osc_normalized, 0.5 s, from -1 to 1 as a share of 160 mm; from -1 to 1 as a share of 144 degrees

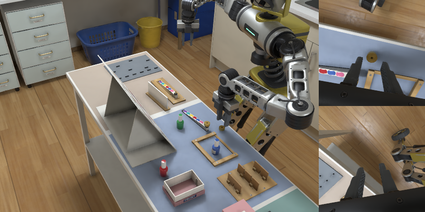R 270 -337 127, 0 0 -100, -95 31 0, 30. L 313 220 48, 0 0 -100, -22 98 0, 38. Base. Camera 864 1187 950, -22 -76 -61, -96 28 -1

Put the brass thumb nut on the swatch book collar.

[0.000, 0.000, 0.000, 0.000, 0.000, 0.000, 0.46, -0.002, -0.004, -0.065, 0.000, 0.000, 0.000, 0.31, 0.000, 0.000, 0.000]
